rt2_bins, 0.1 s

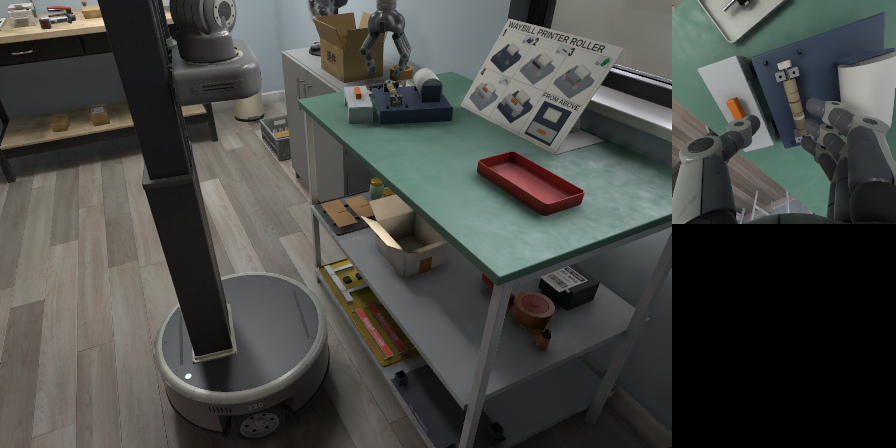R 596 213 1031, 2 -1 -100, 85 -53 2, 59, tips 0 -45 176, 30 37 178, 0 37 178, -30 37 178. Base. Camera 33 -1204 1478, 21 79 -57, 96 -28 -3

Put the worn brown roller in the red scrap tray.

0 131 126 127 128 129 142 171 128 136 127 128 125 128 128 125 128 128 125 128 128 128 128
